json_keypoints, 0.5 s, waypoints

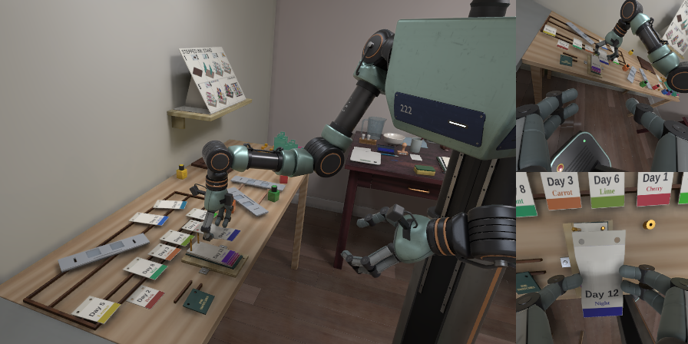R 522 -280 82, 0 -4 -100, -66 -75 3, 47, tips 0 -34 132, 12 29 130, -12 32 131. L 329 76 250, 36 -79 -50, -67 -59 45, 67, tips 0 43 142, 12 -41 143, -12 -41 143. Base. Camera 723 514 615, -34 -86 -39, -93 35 5
{"right": {"points": [522.8, -275.8, 202.0, 544.6, -254.9, 81.1, 500.3, -305.2, 83.0], "thumb": [0.0, -33.9, 132.1], "index": [11.5, 29.0, 129.9], "middle": [-11.5, 31.6, 131.0]}, "left": {"points": [286.2, 170.9, 309.7, 300.3, 50.4, 270.0, 358.3, 101.5, 230.5], "thumb": [0.0, 42.5, 142.4], "index": [11.5, -41.4, 143.1], "middle": [-11.5, -41.4, 143.1]}, "base": [0.0, 0.0, 0.000]}

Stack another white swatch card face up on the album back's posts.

{"right": {"points": [532.1, -263.7, 184.4, 554.0, -244.2, 63.7, 511.2, -292.5, 65.4], "thumb": [0.0, -32.5, 132.2], "index": [11.5, 29.1, 129.7], "middle": [-11.5, 29.2, 130.6]}, "left": {"points": [285.9, 170.7, 309.9, 299.8, 50.2, 270.1, 358.0, 101.4, 230.6], "thumb": [0.0, 42.8, 142.5], "index": [11.5, -41.3, 143.2], "middle": [-11.5, -41.3, 143.2]}}
